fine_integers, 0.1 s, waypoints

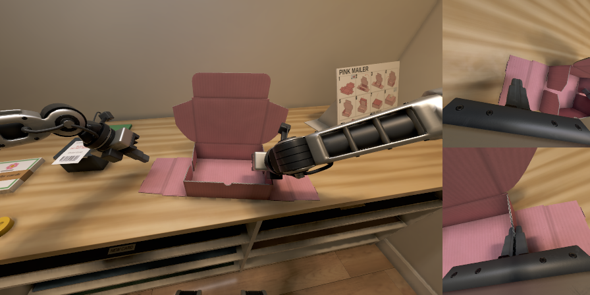R 459 -142 41, 61 -2 -79, -4 -100 0, 2. L 467 250 66, 33 -39 -86, -4 -92 40, 0. Base. Head 0 40. Camera 124 0 401, 76 0 -64, 0 -100 0
45884,-14184,4134,29608,-545,10134,210,46734,25030,6570,26932,466,4658,0,0,0,0,5,7012

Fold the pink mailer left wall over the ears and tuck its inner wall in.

45518,-14207,2962,29642,-520,10042,0,48737,28790,5200,25968,768,5416,0,-37,1,0,-33,6972
